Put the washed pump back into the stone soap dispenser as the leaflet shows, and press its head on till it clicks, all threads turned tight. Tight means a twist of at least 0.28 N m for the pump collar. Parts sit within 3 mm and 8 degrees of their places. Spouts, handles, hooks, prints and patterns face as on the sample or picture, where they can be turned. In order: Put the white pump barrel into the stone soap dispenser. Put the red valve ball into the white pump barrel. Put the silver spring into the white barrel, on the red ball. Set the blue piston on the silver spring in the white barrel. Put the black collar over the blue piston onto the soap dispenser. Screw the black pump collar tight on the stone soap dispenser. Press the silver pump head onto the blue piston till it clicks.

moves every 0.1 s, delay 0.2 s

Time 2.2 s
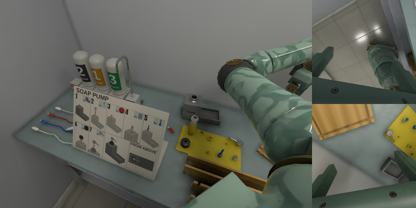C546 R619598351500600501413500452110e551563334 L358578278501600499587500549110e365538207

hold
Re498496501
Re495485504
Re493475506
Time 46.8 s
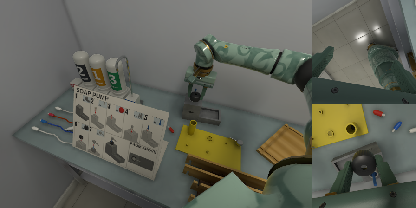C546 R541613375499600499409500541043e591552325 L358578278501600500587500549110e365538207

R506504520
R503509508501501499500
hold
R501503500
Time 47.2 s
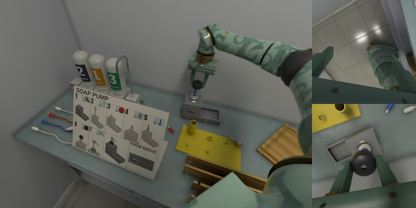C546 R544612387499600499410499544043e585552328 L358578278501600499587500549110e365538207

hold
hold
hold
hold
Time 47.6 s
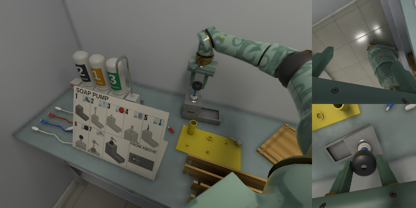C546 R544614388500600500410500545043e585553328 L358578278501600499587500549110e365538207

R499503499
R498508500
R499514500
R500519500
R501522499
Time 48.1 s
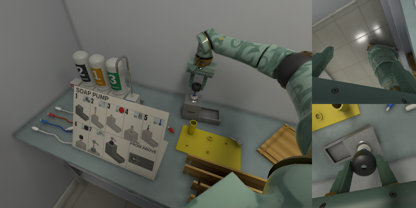C546 R544617388500600500410500545043e584554328 L358578278501600499587500549110e365538207

R501521500
R500517500
R500512500
R500508499
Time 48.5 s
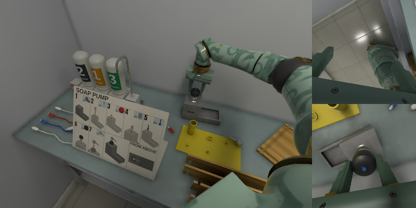C546 R544625388500600500410500544043e583558328 L358578278501600499587500549110e365538207

R500506499
R500506499
R500506500
R500504500
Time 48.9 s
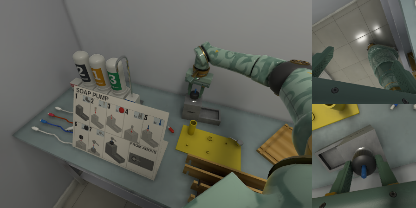C546 R544628388500600500410500545043e583559328 L358578278501600500587500549110e365538207

hold
hold
R500503500500521500500
R500503500500543500500e499509497
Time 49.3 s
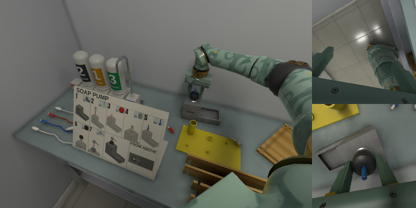C546 R544629388500600500411500545043e582560328 L358578278501600500587500549110e365538207

R500503500500554500500
R500503500501555500500
R500503500501555500500
R500503500500554500500
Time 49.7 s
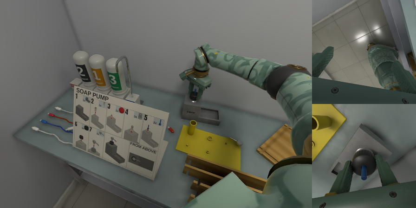C546 R544629388500600500450500587043e582562327 L358578278501600500587500549110e365538207

R500503500500554500500
R500503500500555500500
R500503500500555500500
R500503500500555500500
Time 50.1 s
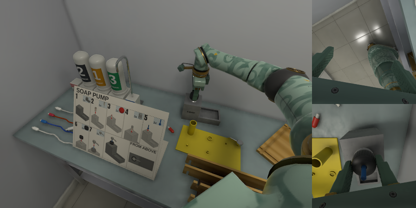C546 R544629388500600500534500594043e581564327 L358578278501600500587500549110e365538207

R500503500500555500500
R500503500500555500500e497511497
R500503500500555500500
R500503500500555500500e498505499
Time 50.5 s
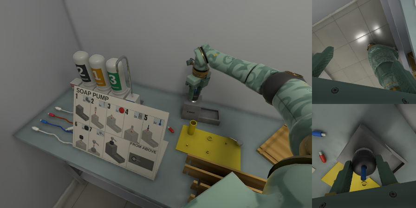C546 R544629388500600500590500543043e581567326 L358578278501600500587500549110e365538207

R500503500500555500500
R500503500500555500500e500500500
R500503500500555499500
R500503500500554500500e499501501
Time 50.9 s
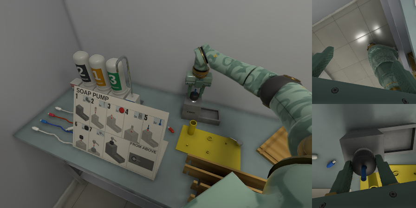C546 R544629388500600500594500467043e580568326 L358578278501600500587500549110e365538207

R501503500500554500500
R501503500500555500500e500500500
R501503500500555500500
R501503500500555500500e500500500
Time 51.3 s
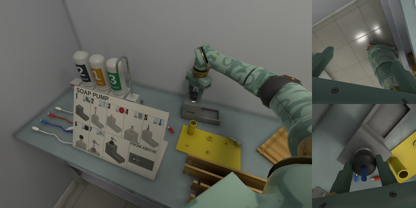C546 R544629388499600500544500410043e580569326 L358578278501600500587500549110e365538207

R501503500500555500500
R501503500500555500500e501500500
R501503500500555500500
R501503500500555500500
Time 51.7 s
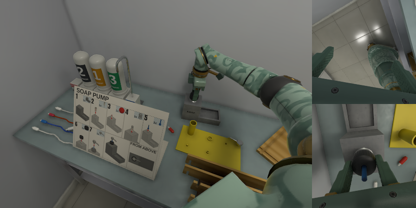C546 R544630388499600500468499405043e581569326 L358579278501600500587500549110e365538207

R501503500500555500500
R501503500500552500500
R501503500500533500500
R501503500500513500500
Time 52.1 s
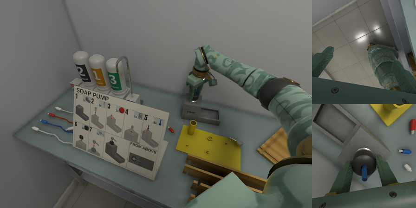C546 R544630388499600500416499446043e580570325 L358578278501600500587500549110e365538207

hold
R501503500500501500500
hold
hold
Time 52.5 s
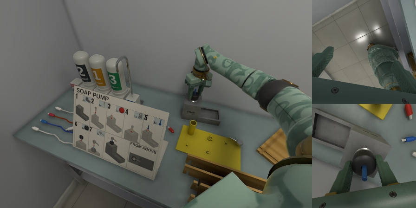C546 R544630388499600500407499464043e580571325 L358578278501600500587500549110e365538207

R501503500500500500510
R501503500500500500509
hold
hold
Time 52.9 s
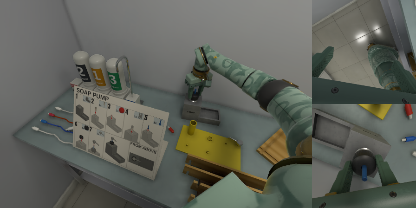C546 R544630388499600500407499464053e580571325 L358578278501600500587500549110e365538207

R500499499500496500500
R500499499500477500500
R500499500500456500500
R500499500500445500500
